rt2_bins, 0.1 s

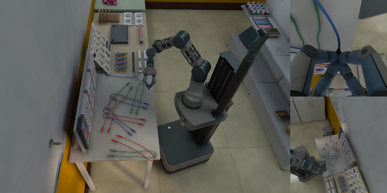R 302 -255 884, 19 56 -81, -48 77 42, 5, tips 0 -16 154, 13 0 154, 0 9 151, -8 0 151. Base. Camera 750 764 2189, -23 -57 -79, -94 33 4

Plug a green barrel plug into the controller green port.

0 130 136 120 128 128 129 255 128 128 128 128 128 128 128 128 128 128 128 128 128 128 128
